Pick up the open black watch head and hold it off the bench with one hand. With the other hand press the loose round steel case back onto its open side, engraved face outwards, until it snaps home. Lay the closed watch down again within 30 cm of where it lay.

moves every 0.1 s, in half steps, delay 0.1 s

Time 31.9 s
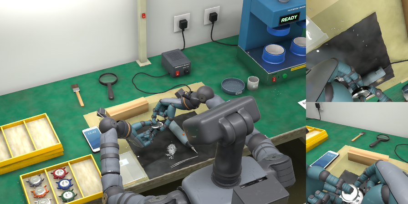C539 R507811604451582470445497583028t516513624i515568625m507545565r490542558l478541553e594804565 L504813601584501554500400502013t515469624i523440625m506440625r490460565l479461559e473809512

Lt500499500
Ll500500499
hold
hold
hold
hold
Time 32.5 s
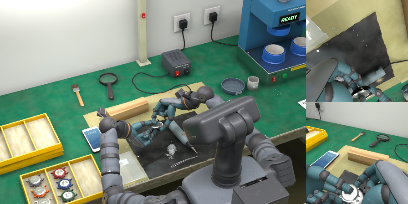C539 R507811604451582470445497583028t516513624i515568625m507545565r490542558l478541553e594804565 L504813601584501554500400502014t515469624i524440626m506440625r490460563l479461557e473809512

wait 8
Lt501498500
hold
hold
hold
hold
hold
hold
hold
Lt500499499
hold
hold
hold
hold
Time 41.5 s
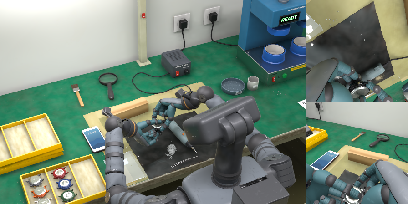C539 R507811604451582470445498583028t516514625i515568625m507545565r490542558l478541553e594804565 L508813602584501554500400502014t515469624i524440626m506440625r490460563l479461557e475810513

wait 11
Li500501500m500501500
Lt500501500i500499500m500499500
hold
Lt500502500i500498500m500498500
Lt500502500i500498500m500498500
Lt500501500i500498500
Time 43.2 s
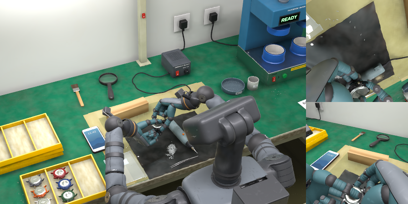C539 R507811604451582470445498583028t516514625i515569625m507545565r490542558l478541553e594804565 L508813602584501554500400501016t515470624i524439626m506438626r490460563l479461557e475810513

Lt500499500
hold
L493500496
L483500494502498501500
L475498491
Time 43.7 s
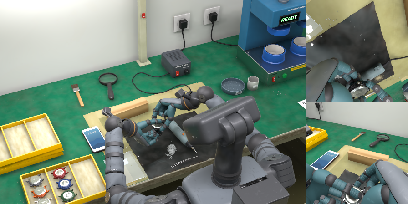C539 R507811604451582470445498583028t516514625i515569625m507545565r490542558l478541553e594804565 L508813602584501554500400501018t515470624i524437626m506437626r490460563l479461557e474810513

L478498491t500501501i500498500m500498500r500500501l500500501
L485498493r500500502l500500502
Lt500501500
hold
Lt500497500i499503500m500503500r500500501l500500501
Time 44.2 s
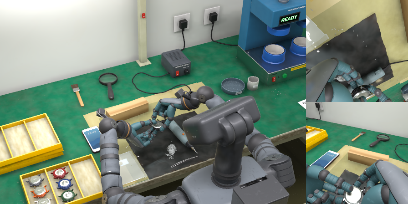C539 R507811604451582470444498583028t516514625i515569625m507545565r490542558l478541553e594804565 L503813601584501555500400501021t515471624i524435626m506435626r490460565l479461559e472810511

Lt500495500i499506499m500506499
Li500506499
Rt499506499 Lt500495500i500506500m500501500
Lt500498500i500501500m500501500
Lt500498499m500501499r500500499l501500499
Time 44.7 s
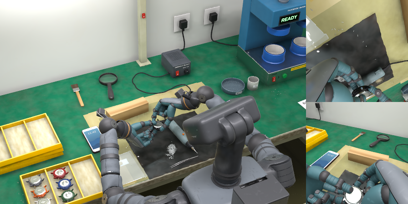C539 R507811604451582470445497583028t515514625i515569625m507545565r490542558l478541553e594804565 L503813601584501555501400501013t515468625i524440626m506439626r490460566l478461559e472810511

Lm500502499r500500498l501500498
hold
Lr500500498
Ll500500499
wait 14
Lt501498499
Rt501507500
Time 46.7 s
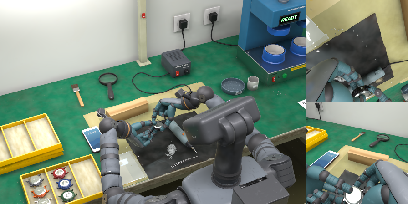C539 R507811604451582470445497583028t515514624i515569625m507545565r490542558l478541553e594804565 L503813601584501555500400501013t515468624i524439626m507439625r491460563l479461557e472810511

hold
Lt500499500
hold
hold
Lt500498500
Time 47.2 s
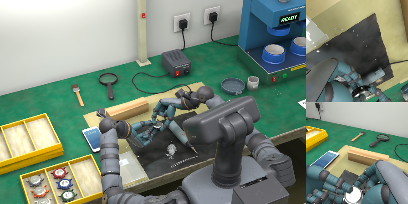C539 R507811604451582470445497583028t516514625i515569625m507545565r490542558l478541553e594804565 L503813601584501555501400501014t516468624i524439626m507439625r491460563l479461557e472810511

hold
hold
hold
hold
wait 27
L506498499
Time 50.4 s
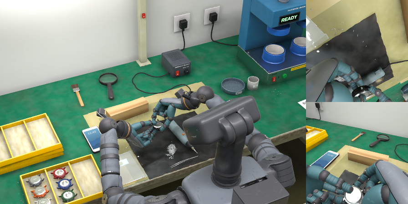C539 R507811604451582470445497583028t516514625i515569625m507545565r490542558l478541553e594804565 L503813601584501555500400501013t516468624i524439626m507439625r491460563l479461557e472810511

L508498498e498494503
L510498499
L507498500
L507498500
hold
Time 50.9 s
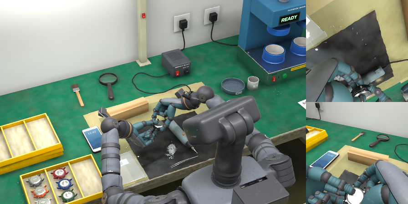C539 R507811604451582470445497583028t516514625i515569625m507545565r490542558l478541553e594804565 L505813601584501555501400501013t516467624i524439626m507439625r491460563l479461557e472809511

hold
hold
Lt499499499
hold
Lm500501500
hold
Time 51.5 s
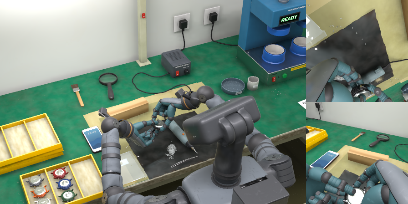C539 R507811604451582470445498583028t516514625i515569625m507545565r490542558l478541553e594804565 L505813601584501555501400501013t515468624i524439626m507439625r491460563l479461557e472809512

hold
Lt500499500
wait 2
Rt499507499
hold
Lt501499500m500502499
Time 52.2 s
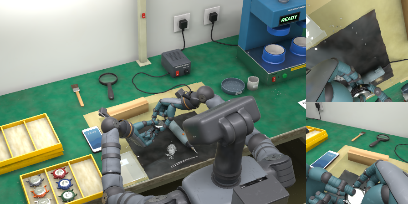C539 R507811604451582470444497583028t515514625i515569625m507545565r490542558l478541553e594804565 L505813601584501555501400501014t515468624i524439626m507438626r491460563l479461557e472809512

L498498499
L497498498
hold
hold
hold
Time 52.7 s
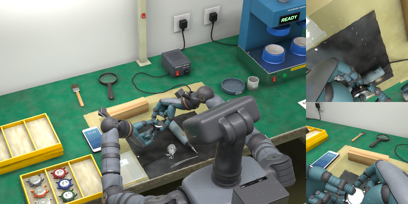C539 R507811604451582470445497583028t515514624i515569625m507545565r490542558l478541553e594804565 L505813601584501555500400501014t516468624i524439626m507438626r491460563l479461557e472809512

hold
Lt500499500
hold
Rt501506499
hold
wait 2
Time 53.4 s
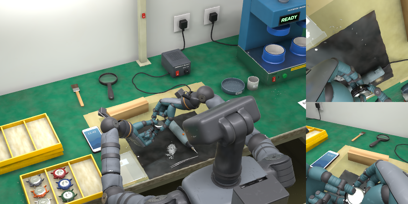C539 R507811604451582470445497583028t516514624i515569626m507545565r490542558l478541553e594804565 L505813601584501555500400501014t516468624i524439626m507439625r491460563l479461557e472809512

hold
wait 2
Lt500493498i499504498m499504498
Lt501484495i498509497m499508497r499499498l500499498
Lt502476491i498513495m499512495r500500497
Lr500500497l500499498
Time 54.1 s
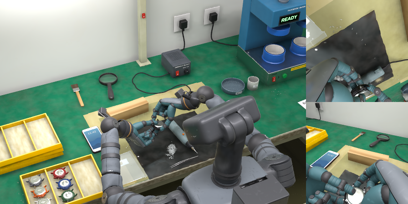C539 R507811604451582470445497583028t516514624i515569626m507545565r490542558l478541553e594804565 L505813601584501555500400501011t515466624i523439625m506440625r490459562l479460556e472809512

Lr500499497l500499498
Lm500512495r500499497l500499498
Ll500499498
Lr500499498l500499498
hold
Ll500500499
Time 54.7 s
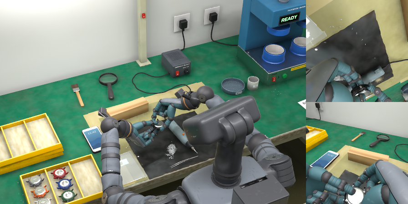C539 R507811604451582470445497583028t516514624i515569626m507545565r490542558l478541553e594804565 L505813601584501555500400501010t516465624i524440625m507440625r490458557l478458552e472809512

Lr499499499
Lt502479492m498511495
Lt501490497i499506498m499505498
Lt500501500i500499500m501500500r501501500
Lm501499500
Lt500501500i500498500m501498500
Lt500502500i500498500m500498500
Lt500503500i500497500m500497500
Lt500508500i500493500m499493500r500501504l500500501
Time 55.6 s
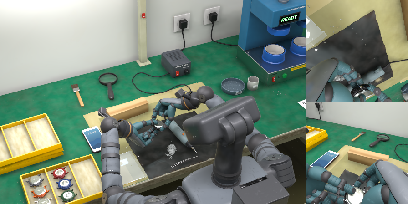C539 R507811604451582470445498583028t516514624i515569626m507545565r490542558l478541553e594804565 L505813601584501555500400501015t516468624i524437625m508437626r491458556l478458551e472809512

Li500494500l501502505
Lr499501507l500501504
Ll501502505
Lr500500504l501501504
Lt500501500r500500502l501501503
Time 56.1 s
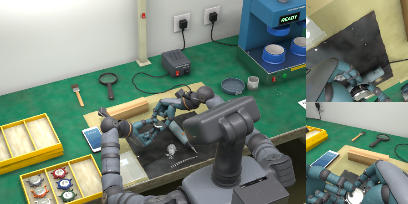C539 R507811604451582470445498583028t516514624i515569625m507545565r490542558l478541553e594804565 L505812601584501555500400501030t515475624i524430625m507430626r490460563l478460556e472809512

L493500493r500500502
L481500485l500500501
L466498476
L457494468
L447488464
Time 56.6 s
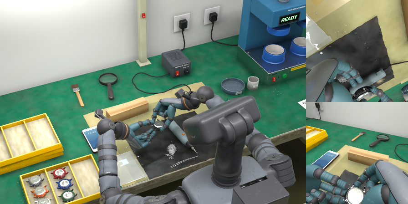C539 R507811604451582470445497583028t516514624i515569625m507545565r490542558l478541553e594804565 L500813599584501555501400501030t515476624i524430625m507430626r490460566l479461559e470810509

L442482461
L439478459
L439476459
L450480466
Rt499506500i502493499 L466486476
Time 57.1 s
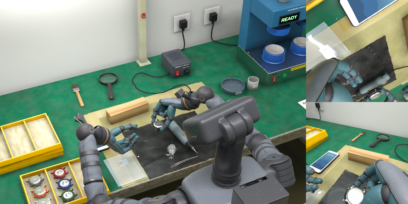C539 R507811604451582470444497583028t516514624i515569625m507545565r490542558l478541553e594804565 L484808588584501555500400501031t515476624i524430625m507430626r490460566l479461559e462808502

L481492485
hold
L501498498
hold
hold
hold
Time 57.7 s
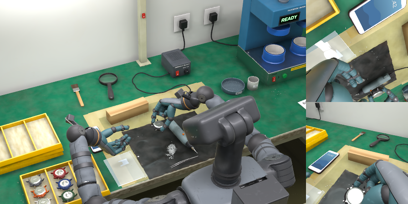C539 R507811604451582470445498583028t515513624i516568626m507545565r490542558l478541553e594804565 L479806585584501555500400501031t515476624i524430625m507430626r490460566l479461559e459807500

Rt501507499i500494498
L504498498
hold
L503500499
hold
hold
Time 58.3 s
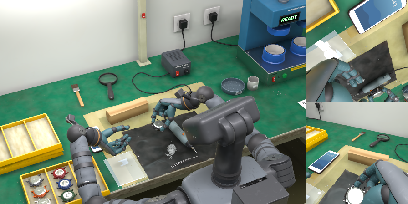C539 R507811604451582470445497583028t515514624i515568625m507545565r490542558l478541553e594804565 L479806585584501555500400501031t515476624i524430625m507430626r490460566l479461559e460807500

R498502489 Lt500504500i500496500m500496499
R493506477t502507500 Lt500509500i500491500m500491499
R487514461499500497500 Lt500514500i500486500m500486500
R484518450 Lt500515500i500486500m500486500
R480522442499500497500
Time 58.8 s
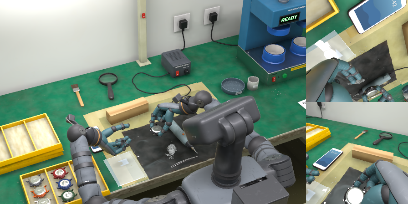C539 R505813598452582470445498583028t516514624i515568625m507545565r490542558l478541553e594806564 L479806585584501555500400501053t515487624i524419625m507419625r490460566l479461559e460807500

R479526439498498496500
R482528446
R486532458
R493538474498500499500
R498542489
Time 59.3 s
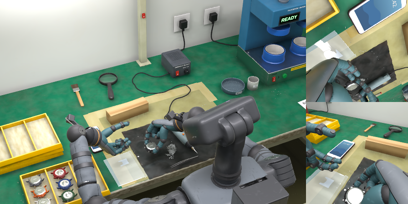C539 R500821585454583469444500583028t516514625i515568625m507545565r490542558l478541553e594812560 L479806585584501555500400501067t515495624i524412625m507412625r490460566l479461559e460807500

R500536496
R502526497
R503518499
R503514499
hold
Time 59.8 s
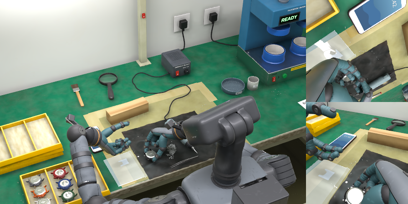C539 R500830583454583468444501583028t516514625i515568625m507545565r490542558l478541553e595816557 L479806585584501555500400501067t515495624i524412625m507412625r490460566l479461559e460807500

hold
hold
hold
hold
R502498501
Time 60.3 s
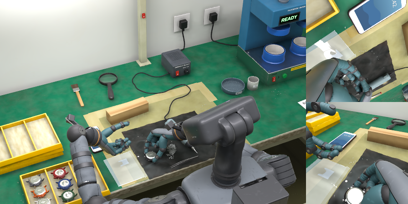C539 R500830583454583468444501583028t517514625i515568625m507545565r490542558l478541553e595816556 L479806585584501555500400501067t515495624i524412625m507412625r490460566l479461559e460807500

hold
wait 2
Rt499503500i500497500
Rt501500500i500499500
Rt500499500i500501500
Rt500498500i500502500
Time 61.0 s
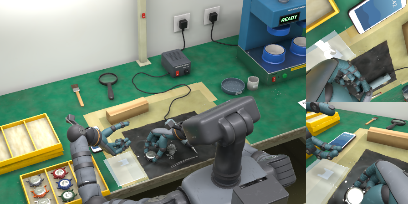C539 R500830584454583468444501583029t516513625i515569625m507545565r490542558l478541553e595816557 L479806585584501555500400501067t515495624i524412625m507412625r490460566l479461559e460807500

Rt500498500i500502500
Rt500497500i500503500
Rt499495500i500511500m500499503r500499502l500499502
Rt499498500m500500506r500497503l501498503
Rt499501500m500499507r500497504l500499502
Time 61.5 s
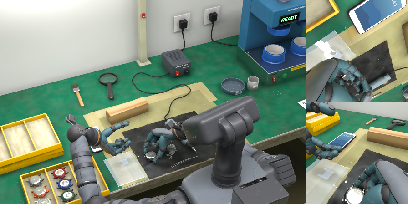C539 R500830584454583468444501583035t516509625i515575625m507544566r490542558l478541553e595816557 L479806585584501555500400501067t515495624i524412625m507412625r490460566l479461559e460807500

Rt499503500i500503500m500500505r500498503l500500502
R504490498m500500503r500500502l500500502
R504474498m500500502r500500502
R510460504l501500502
R520452513r500500502
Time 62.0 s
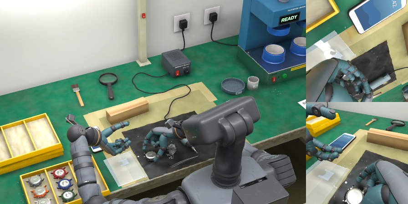C539 R500828584454583468444501583037t515511625i515582625m507544573r490539563l478539557e595815557 L479806585584501555500400501067t515495624i524412625m507412625r490460566l479461559e460807500

R535446520t500494500i500506500l500500502
R546436525t500492500i500508500r500501501
R543438525i500507500r500501501
R533454519
R521472511
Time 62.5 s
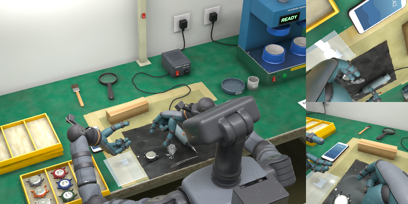C539 R509813589454583468444501583048t515504625i515590626m507543574r490540565l478539559e598808562 L479806585584501555500400501067t515495624i524412625m507412625r490460566l479461559e460807500

hold
hold
hold
hold
hold
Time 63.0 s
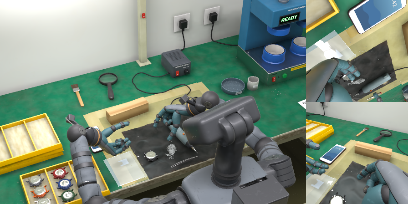C539 R511809591454583468444501583049t515503625i515590626m507543574r490540566l478539559e599806563 L479806585584501555500400501067t515495624i524412625m507412625r490460566l479461559e460807500

hold
hold
R501500498
hold
hold
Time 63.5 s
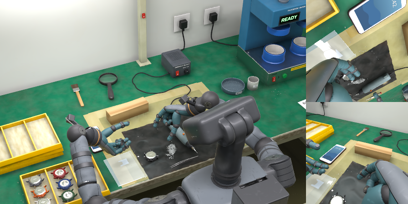C539 R511809591454583468444501583049t515503625i515590626m507543574r490540566l478539559e599806563 L479806585584501555500400501067t515495624i524412625m507412625r490460566l479461559e460807500

done
